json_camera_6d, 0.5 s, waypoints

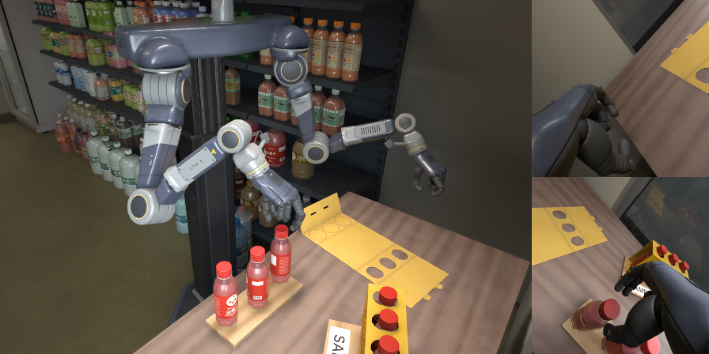R 38 106 917, -1 88 48, 91 21 -37, 50, tips 15 14 124, 24 79 125, 7 80 126, -10 40 66, -21 39 60. L 511 58 1192, 8 93 35, -49 -27 83, 22, tips 16 -21 107, 17 -73 107, 6 -43 74, -10 -40 66, -22 -39 60. Base. Camera 735, 1 -88 -48
{"right": {"position": [0.038, 0.106, 0.917], "rotation": [0.425, -0.432, 0.796, 0.905, 0.209, -0.370], "gripper": 0.050, "thumb": [0.015, 0.014, 0.124], "index": [0.024, 0.079, 0.125], "middle": [0.007, 0.080, 0.126], "ring": [-0.010, 0.040, 0.066], "little": [-0.021, 0.039, 0.060]}, "left": {"position": [0.511, 0.058, 1.192], "rotation": [-0.871, 0.233, -0.433, -0.485, -0.269, 0.832], "gripper": 0.022, "thumb": [0.016, -0.021, 0.107], "index": [0.017, -0.073, 0.107], "middle": [0.006, -0.043, 0.074], "ring": [-0.010, -0.040, 0.066], "little": [-0.022, -0.039, 0.060]}, "base": [0.000, 0.000, 0.000]}

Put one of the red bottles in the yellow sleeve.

{"right": {"position": [0.040, 0.131, 0.930], "rotation": [0.414, -0.440, 0.797, 0.910, 0.208, -0.358], "gripper": 0.032, "thumb": [0.015, 0.023, 0.124], "index": [0.024, 0.069, 0.125], "middle": [0.006, 0.068, 0.126], "ring": [-0.010, 0.040, 0.066], "little": [-0.021, 0.039, 0.060]}, "left": {"position": [0.511, 0.058, 1.192], "rotation": [-0.871, 0.233, -0.432, -0.485, -0.269, 0.832], "gripper": 0.022, "thumb": [0.017, -0.021, 0.106], "index": [0.016, -0.072, 0.108], "middle": [0.006, -0.043, 0.074], "ring": [-0.010, -0.040, 0.067], "little": [-0.021, -0.039, 0.060]}, "base": [0.000, 0.000, 0.000]}
